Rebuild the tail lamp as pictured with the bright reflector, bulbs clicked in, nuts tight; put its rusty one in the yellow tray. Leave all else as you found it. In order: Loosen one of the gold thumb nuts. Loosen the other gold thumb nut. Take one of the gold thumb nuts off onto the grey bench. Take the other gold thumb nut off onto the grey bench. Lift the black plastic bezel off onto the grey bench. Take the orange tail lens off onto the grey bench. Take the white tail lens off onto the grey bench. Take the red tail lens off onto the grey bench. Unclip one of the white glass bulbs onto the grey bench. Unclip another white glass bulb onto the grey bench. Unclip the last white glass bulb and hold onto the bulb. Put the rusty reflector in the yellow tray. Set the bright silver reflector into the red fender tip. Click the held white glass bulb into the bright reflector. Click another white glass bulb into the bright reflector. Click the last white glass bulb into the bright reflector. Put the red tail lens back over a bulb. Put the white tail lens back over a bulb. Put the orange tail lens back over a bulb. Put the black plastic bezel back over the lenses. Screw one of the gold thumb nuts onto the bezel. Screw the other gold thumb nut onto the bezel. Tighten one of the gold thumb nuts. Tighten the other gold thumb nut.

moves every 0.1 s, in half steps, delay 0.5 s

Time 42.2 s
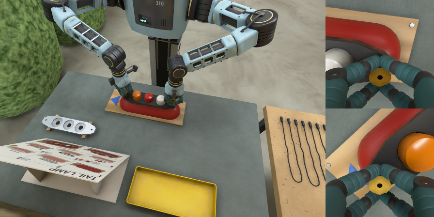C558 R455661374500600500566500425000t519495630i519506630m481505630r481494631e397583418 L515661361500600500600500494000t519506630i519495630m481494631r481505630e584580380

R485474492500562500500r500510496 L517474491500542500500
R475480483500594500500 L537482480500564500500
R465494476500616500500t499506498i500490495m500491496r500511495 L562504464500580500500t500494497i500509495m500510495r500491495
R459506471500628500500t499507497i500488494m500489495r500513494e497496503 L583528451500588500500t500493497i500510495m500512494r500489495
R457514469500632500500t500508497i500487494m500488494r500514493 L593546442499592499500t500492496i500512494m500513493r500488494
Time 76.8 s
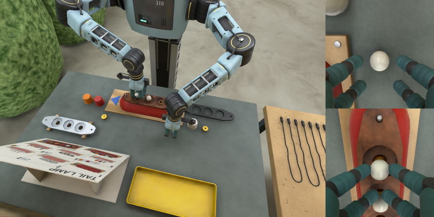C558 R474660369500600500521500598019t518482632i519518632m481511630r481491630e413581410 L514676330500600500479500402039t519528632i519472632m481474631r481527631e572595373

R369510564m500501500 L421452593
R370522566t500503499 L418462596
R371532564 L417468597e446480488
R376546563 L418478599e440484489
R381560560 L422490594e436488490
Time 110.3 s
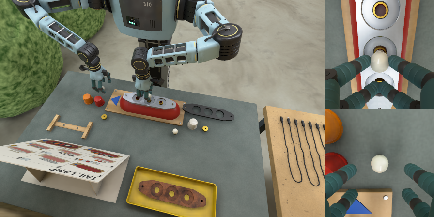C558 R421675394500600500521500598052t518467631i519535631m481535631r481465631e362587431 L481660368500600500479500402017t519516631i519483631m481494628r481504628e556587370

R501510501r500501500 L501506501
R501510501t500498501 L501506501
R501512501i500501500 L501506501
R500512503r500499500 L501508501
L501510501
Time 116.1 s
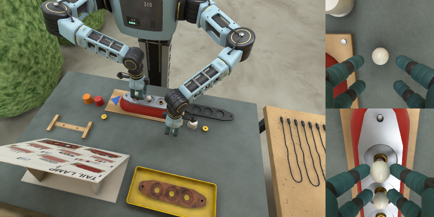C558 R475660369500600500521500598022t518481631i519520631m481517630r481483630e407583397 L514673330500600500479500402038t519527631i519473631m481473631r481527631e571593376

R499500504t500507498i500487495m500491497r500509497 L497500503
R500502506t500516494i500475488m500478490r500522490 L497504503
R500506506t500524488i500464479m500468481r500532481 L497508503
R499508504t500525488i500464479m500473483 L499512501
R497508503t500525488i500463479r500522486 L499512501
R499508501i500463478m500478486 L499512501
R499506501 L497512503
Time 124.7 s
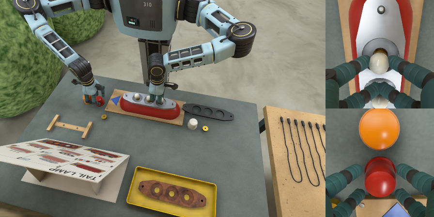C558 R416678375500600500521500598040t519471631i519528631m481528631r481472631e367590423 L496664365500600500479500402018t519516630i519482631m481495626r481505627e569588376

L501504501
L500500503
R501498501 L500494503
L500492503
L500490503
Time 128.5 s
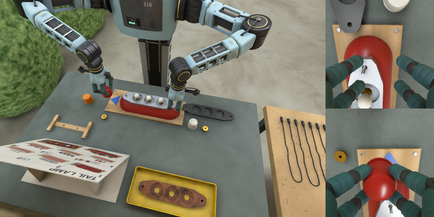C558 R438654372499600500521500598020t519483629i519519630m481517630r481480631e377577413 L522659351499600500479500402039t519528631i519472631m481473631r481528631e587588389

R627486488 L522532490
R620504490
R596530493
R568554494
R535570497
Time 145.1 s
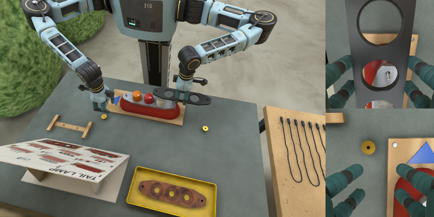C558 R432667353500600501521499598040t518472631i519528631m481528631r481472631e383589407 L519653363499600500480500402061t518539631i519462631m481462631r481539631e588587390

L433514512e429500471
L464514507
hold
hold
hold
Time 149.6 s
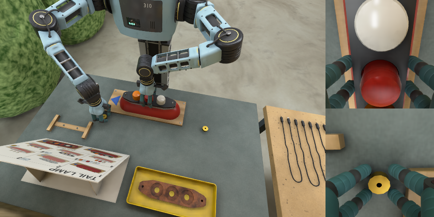C558 R427684351500600500521500598015t518485631i519516631m481516631r481484631e385596406 L485667367500600500479500402061t518539631i519462631m481462631r481539631e559590371

Rm500496500r500505500 Lt500502500i500497500m500497500
Rt500503500i500495500m500496500r500505500
R500496503500496500500i500495500m500495500r500504500 L500494500
R501484501500476500500m500495500 L503478500
R503470503500450500500t500502499i500498499m500499499r500502499 L507458498
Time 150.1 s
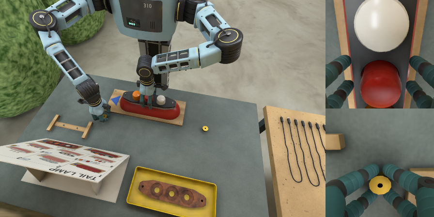C558 R427684351500600500521500598000t518493631i519510631m481511631r481490631e385596406 L485668367500600500479500402075t518546631i519455631m481455631r481546631e558591371

R507458507500416500500t500505497i500493496m500494497r500507497 L526436492
R512450511500388500500t500507496i500489495m500491495r500511495 L550426481
R518448516500370500500t500510495i500484493m500486494r500515493 L580436465
R524450519500362500500m500487494 L607458454
R528454523500358500500 L623486444e595502556
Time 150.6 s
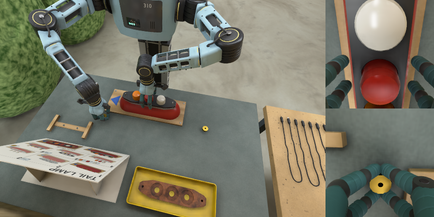C558 R427682351500600500510500600000t519494632i519508632m481508632r481493632e384595406 L486665367500600500479500402076t518546631i519454631m481454631r481546631e559589371

R531458525500358500500i500489494r500510495 L632506441e586506560
R533462530500358500500 L632522441
R534464531500358500500 L630530443
R537468531503358500500 L629538444
R538470532503360500500e506488497 L629544444
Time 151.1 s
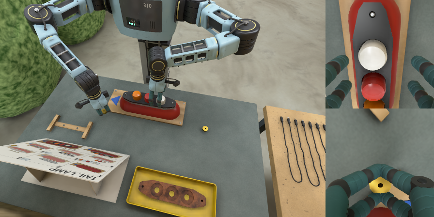C558 R431672354500600500428500569000t519498630i519504631m481504630r481498630e382591407 L502654359499600500479500402076t518546631i519454631m481454631r481546631e575586380

R538472532501360499500e511484494 L629550444
R540474533500360500500 L628556446
R539476535500358500500 L622564449
R539476535500358500500 L611570452
R539478535501358499500 L585570466
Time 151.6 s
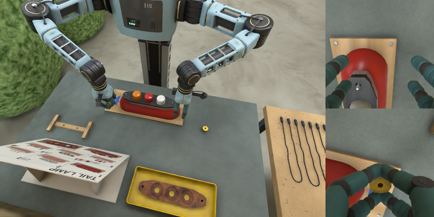C558 R438664360500600500404500474000t520498630i519504630m481504630r481498630e382588408 L529660347499600500479500402076t518546631i519454631m481454631r481546631e590590392

R540480536501358499500 L556564477
R541484538500358500500 L528542490
R540488536500362500500e519496488 L511522497
R534500531500376500500e519500488
R527510524500396500500e519504488
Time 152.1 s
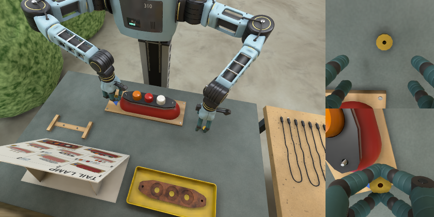C558 R447659366500600499473499404000t520498630i519504630m481504630r481498630e384586407 L553673336499600501479501402076t518546631i519454631m481454631r481546631e594594397

R516514515500432500500
R506508508
R502502504501488499500
hold
hold
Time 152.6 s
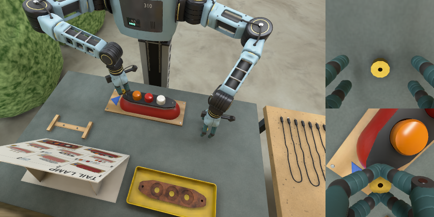C558 R455658373500600500562500422000t520498630i519504630m481504630r481498630e387586405 L557679335500600500479500402076t518546631i519454631m481454631r481546631e593595396

R497498503500500500500 L500498503
hold
R497500503500492500500 L499500501t500488500i500512500m500512500r500488500
R497504503500478500500 L496504502
R497506503500468500500 L496508502t500488500i500512500m500512500r500488500
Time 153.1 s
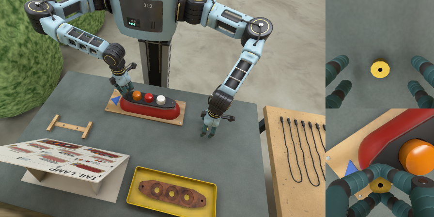C558 R456659374500600500573500432000t520498630i519504630m481504630r481498630e388586404 L556679335500600500479500402076t518546631i519454631m481454631r481546631e593595396

R497508503499466501500 L497512503t500488500i500512500m500512500r500488500
R497508503499474501500 L497512503t500488500i500512500m500512500r500488500
R497508503500484500500 L497512503t500488500i500512500m500512500r500488500
R497508503 L499512501t500495500i500507500m500511500r500489500
R497508503 L500514503t500495500i500506500m500505500r500495500
L500512503t500499500i500502500
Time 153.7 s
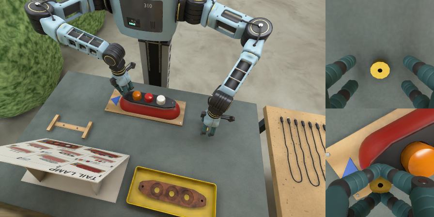C558 R456660374500600500581500442000t520498630i519504630m481504630r481498630e388587404 L556680335500600500479500402052t518534631i519465631m481465631r481535631e593596396

Lt500495499i500506499m500505499r500495499
R500500503 Lt500498500i500502500m500502500r500498500
Lt500497499i500505499m500505499r500495499
Lt500500501i500500501m500499500r500500501
Lt500501500i500499500m500499500
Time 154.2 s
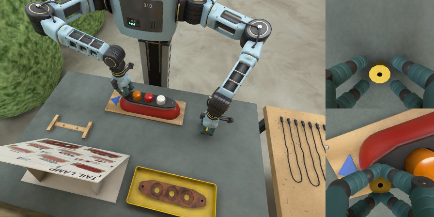C558 R455662374500600500586500450000t520498630i519504630m481504630r481498630e387588404 L556683335500600500479500402027t518521631i519478631m481479631r481521631e592596395

Lt500496500i500504500m500504500r500496500
Lt500495500i500505500m500504500r500494500
R499500504 L499498501500502500500m500504500
Lt500495500i500505500m500504500r500495500
Lt500495500i500505500m500504500r500495500
Lt500495500i500505500m500504500r500495500
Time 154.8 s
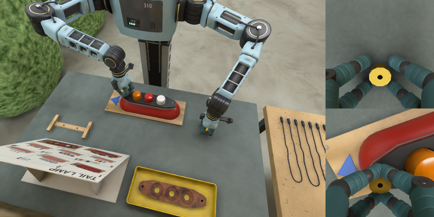C558 R455662374500600500586500450000t520498630i519504630m481504629r481498630e388588404 L556684335500600500479500402021t518519631i519481631m481481631r481519631e592597395

Lt500495500i500505500m500504500r500495500
Lt500495500i500505500m500504500r500494500
Lt500497500i500500499m500504500r500500499
Lt500498498i500505497m500504498r500494497
L499496504500498500500t500495497i500510495m500509496r500490495
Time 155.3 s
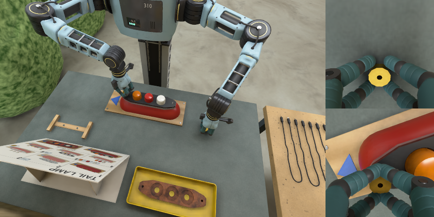C558 R455662374500600500586500450000t520498630i519504630m481504629r481498630e388588404 L556684334500600500478500402006t518511631i519489631m481488631r481511631e592597395

L493488507500486500500t500493496i500514494m500512494r500485493
L485476511500470500500i500512495r500488495
L464460524500446500500r500489495e504486504
L442446540500426500500e506480503
L422436553500414500500
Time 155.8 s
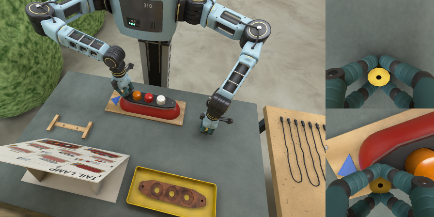C558 R455662374500600500586500450000t520498630i519504630m481504629r481498630e388588404 L556684334500600500478500402000t519507631i519491631m481491631r481508631e592597395

L411432560500410500500
L405432563501408499500
L404432564503408500500
L403434566501408501500
L401438567501408501500
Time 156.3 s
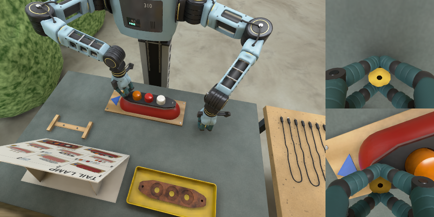C558 R455662374500600500586500450000t520498630i519504630m481504629r481498630e388588404 L550677339500600500511500401000t519506630i519494630m481493630r481505630e593594396

L405448563500408500500
L414462557501410501500e461482459
L436484544501420501500e466484466
L458504529501434501500e476494476
L478512518501456501500
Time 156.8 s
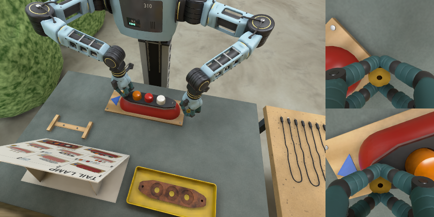C558 R455662374500600500586500450000t520498630i519504630m481504629r481498630e388588404 L530663351500600499570499429000t519506630i519494630m481493630r481505630e591591394

hold
hold
hold
hold
L499498501500498500500
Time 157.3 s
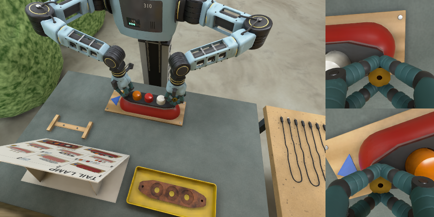C558 R455662374500600500586500450000t520498630i519505630m481504629r481499630e388588404 L516659360500600499598499479000t519506630i519494630m481493630r481505630e586589388

L497502503500486500500
L497506503500472500500
L497508503500468500500
L499510504500472500500
L499510504
L499510504
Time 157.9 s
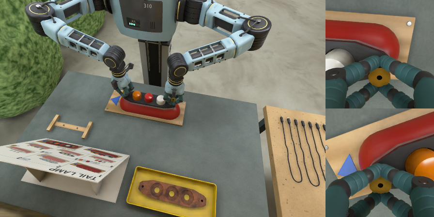C558 R455662374500600500586500450000t520498630i519504630m481504629r481499630e388588404 L515660361500600500599500486000t519506630i519494630m481493630r481505630e585589387

hold
Li500509496m500508496r500491496
L499500504t500495498i500508497m500507497r500492497
Lt500494498i500509496m500508496r500491496
Lt500493497i500511495m500510496r500490495
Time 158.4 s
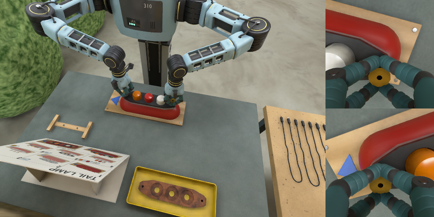C558 R455662374500600500586500450000t520498630i519504630m481504629r481499630e388588404 L515662361500600500600500504000t519506630i519494630m481493630r481505630e585590387

hold
R500500503500522500500t499507497i500487494m500489495r500511494 L499500504500520500500i500512494m500511495r500488494
R500500503500566500500 L497500503500564500500t500492496
R500500503500606500500t499509496i500487493 L497500503500606500500
R500500503500630500500e501496499 L499498504500632500500e493494496
R499500504499640501500t499506497i500489495m500491496r500509496 L499498504500642500500m500508496
R499500501499644501500 L499498504500646500500
R499500501500644500500i500489495r500509495 L500498503500646500500
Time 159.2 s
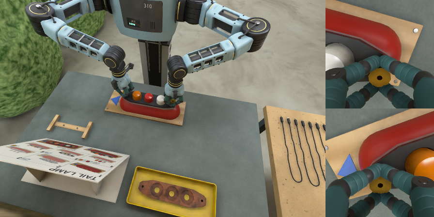C558 R455662374500600500583500444000t520498630i519504630m481504630r481499630e388588404 L515662361500600500600500498000t519506630i519494630m481494629r481504630e585590387

R499500501499644499500t499509496i500487493m500489494r500511494 L500498503499646501500e494496497
R497500503499646499500 L500498503499646501500
R497500503499646501500 L500498503499646501500
R499500501500644500500e504496498 L500500503500644500500i500513494
R497500503500644500500 L499500501499644499500
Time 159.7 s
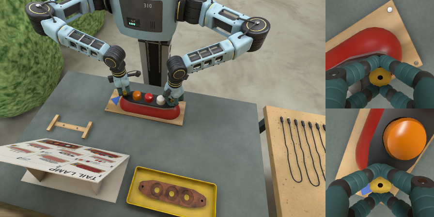C558 R455662374499600500503500400000t520497630i519504631m481504630r481499630e388587404 L515662361500600501557500418000t519506630i519494630m481496629r481503629e585590386

R497500503500644500500 L499498501499644499500e497496497
R497502503500644500500 L499498501500644500500
R497500503500644500500t499505497i500491496m500493497r500507496 L497498503500644500500
R497500503500644500500 L497498503500644500500
R497500503500644500500t499506496i500490495m500492496r500508495e504494498 L497498503500644500500e499494499
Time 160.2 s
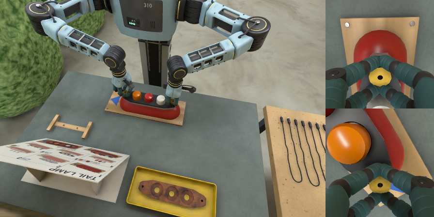C558 R456662374500600500415500447000t520498631i519504631m481504630r481499630e388587404 L515663361500600500457500410000t519505630i519494630m481496629r481503629e585590386

R497500503500644500500t499510495i500487493m500489494r500512493 L497498503500644500500
R497500503500644500500 L497498503500644500500
R497500503500644500500t499510496r500512494 L497498503501644501500
R497500503500644500500 L497498503501644501500e499494499
R497500503500644500500 L497498503500644500500
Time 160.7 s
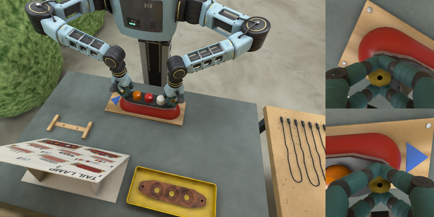C558 R456662374500600500412500547000t520497630i519503630m481504630r481498630e388587404 L515663361500600500400500492000t520503629i519496629m481496629r481502629e584589386

R497500503500644500500 L497498503499646501500
R497500503500644500500e504494498 L497498503500646500500
R497500503500644500500 L497498503500644500500
R497500503500644500500 L497498503500644500500
R499500504500646500500 L497498503500644500500e499496499
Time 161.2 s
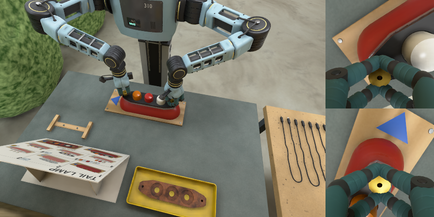C558 R456662374500600500496500600000t520497631i519504630m481504629r481499630e388586404 L515663361500600500443500582000t520503629i519496629m481496629r481502629e584588386

R499500504499646499500 L497498503500644500500t499495498m500508496r500490495
R499500504499624499500e503494500 L497498503500624500500
R499500504499580499500 L499498504500580500500
Lm500508496
R499500504501512499500
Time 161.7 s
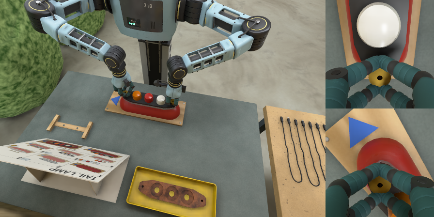C558 R455662374499600500585501553000t520497631i519504630m481505630r481499630e389585404 L515663361500600500543500590000t520503629i519497629m481496628r481502629e584588386

hold
Lt499494497
hold
R499500504500498500500t499506496i500492495m500492496r500506496 Lt499498499i500507497m500505498r500494497
R499498504500496500500t499497499i500502499m500502500r500496500 L497494503501496499500t499505501i500497500m500496501r500504500
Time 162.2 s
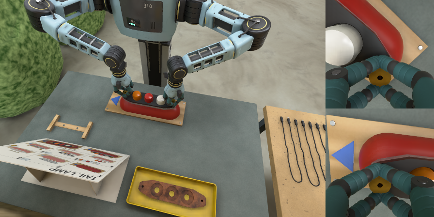C558 R455662374500600500599500490000t520497631i519504630m481505630r481499630e389584404 L515663361499600500590501544000t520503629i519497630m481496628r481503629e585588387

R499498504500490500500t499490500i500509500m500509501r500488501 L497494503501490499500t499511502i500490501m500490502r500511501
R499498504500478500500t499488501i500512502m500510502r500486502 L499494504500478500500t499511502i500489502m500489503r500512502
R499498504500440500500t499489501i500512502m500511502r500486502 L500496503499440499500t499510501i500489501m500489502r500512502e499494499
R499498501499398499500t499495500m500506501r500489501 L500498503499398499500t500504500i500494501m500495501r500509501
R500498500499368499500t500499500i500502500m500502500r500495500 L499500501499368499500t500501500i500498500r500504500
R500498500499354499500t500501500r500501500 L499500501500354500500t500499500m500501500r500499500
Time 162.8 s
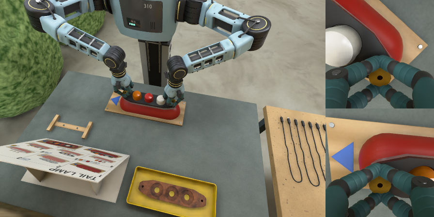C558 R455662374500600501599500490000t520496630i519504629m481505629r481498629e389584404 L515663361500600500589500545000t519505630i519495630m481495629r481504629e584588386

R499500501500348500500m500499500e501502499 L499500501500348500500i500501500e497500497
R497500503499346501500i500499500 L500498503500346500500t500499500
R499500504499346501500 L500498503499346499500
R500500503500348500500 L500498503499348499500
R499500501500348500500 L499500501497348500500e499500499
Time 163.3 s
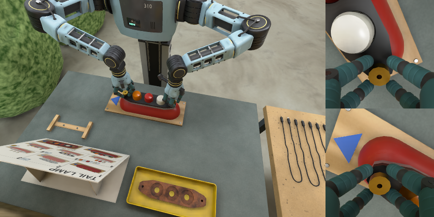C558 R456662374500600500588500548015t518484631i519516631m481516631r481482631e388585404 L515662361500600500549500587015t519516631i519485631m481485631r481517631e584588386

R499498501500348500500 L499500501499348501500
R499498501499346499500 L499498501499348501500
R500498503499346499500 L499498504500348500500
R500500503500348500500 L499498504500346500500e494498497
R499500501500348500500e500502500 L500500503500346500500
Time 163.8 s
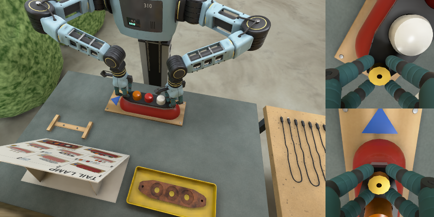C558 R456662374500600500496500600013t519485631i519515631m481515631r481485631e388586404 L515662361500600500443500582013t518515631i519485631m481486631r481515631e584589386

R499500501500348500500 L499498501499346499500
R497498503500346500500 L499498501501348499500
R499498504500346500500 L499498501501348499500
R499498504500348500500 L499500501500348500500
R499500501500348500500e500500500 L499500501499346499500
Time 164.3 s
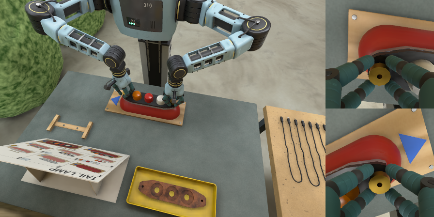C558 R456662374500600500409500541013t519485631i519515631m481515631r481485631e388587404 L515662361500600500401500486013t518515631i519485631m481486631r481515631e585588387

R499500501500348500500 L499500504499346499500e497498497
R499500501500346500500 L499498504500348500500
R499500501501346499500 L500498503500348500500
R499500501501346499500 L499498501500348500500
R499498501500348500500 L499500501500346500500e497500497
